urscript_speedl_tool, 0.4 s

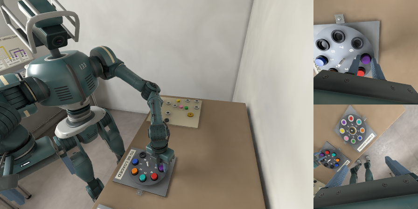R -318 377 229, 0 100 0, -78 0 -62, 110. L -34 631 434, 0 100 0, 82 0 -57, 32. Base. Camera 1542, -5 56 82, 100 9 0

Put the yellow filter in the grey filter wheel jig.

speedl(in_tool([0.000, 0.000, 0.000, 0.00, 0.00, 0.00]), a=5) # right
rq_move(0) # right
speedl(in_tool([0.070, -0.028, -0.072, 0.00, 0.00, 0.00]), a=5) # left
rq_move(170) # left
set_base([0.000, 0.000, 0.000])
